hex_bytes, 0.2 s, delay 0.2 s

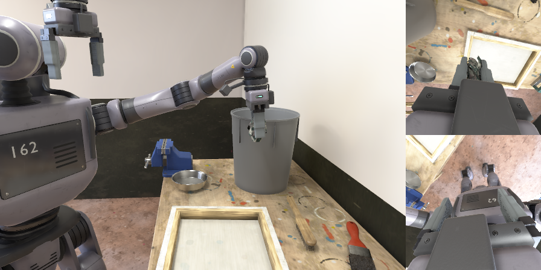R -270 33 631, 0 100 0, -53 0 -85, 94. L 160 212 791, 11 99 -4, -1 -4 -100, 25. Camera 494, 0 27 96, 100 0 0

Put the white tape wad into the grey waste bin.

80080080080080080000086A5F370B8318197DBC4B
